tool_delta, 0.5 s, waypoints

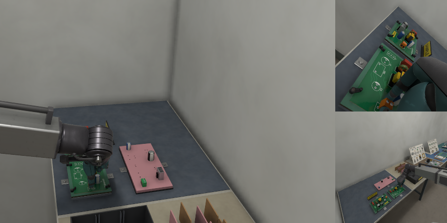R -173 715 926, 0 100 0, -24 0 97, 0, tips 15 36 121, 17 58 122, 7 32 70, -8 29 64, -17 31 57. Base. Camera 758, 3 45 89, 100 -8 0

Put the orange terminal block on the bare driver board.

R500500507501500499500t502514495i502488496m500500501r500500499l500499501 B500500500
